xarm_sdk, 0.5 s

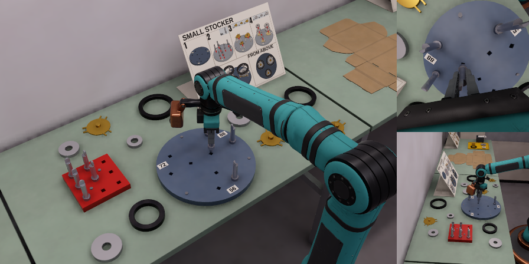R 548 162 899, 0 0 -100, -97 26 0, 15. Camera -428 429 1899, 70 -16 -69, -24 -97 -2
arm.set_servo_cartesian([547.8, 161.8, 899.1, 180.0, 0.2, -105.1])
arm.set_gripper_position(118)

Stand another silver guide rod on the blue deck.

arm.set_servo_cartesian([548.5, 162.4, 871.6, 180.0, 0.2, -105.1])
arm.set_gripper_position(2)
